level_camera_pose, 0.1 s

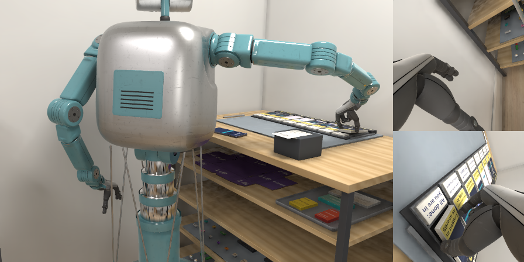R 628 322 1478, 35 92 17, -56 6 82, 33, tips 15 14 124, 15 80 126, 7 44 63. L -360 668 1489, 5 99 13, -33 14 -93, 96, tips 15 12 123, 21 -106 124, 4 -106 125. Base. Camera 1200, 0 22 97, 100 -1 0
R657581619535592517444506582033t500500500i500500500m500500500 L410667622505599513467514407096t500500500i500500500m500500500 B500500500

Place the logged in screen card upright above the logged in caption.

R657581621535592517444506582018t501508499i500492499
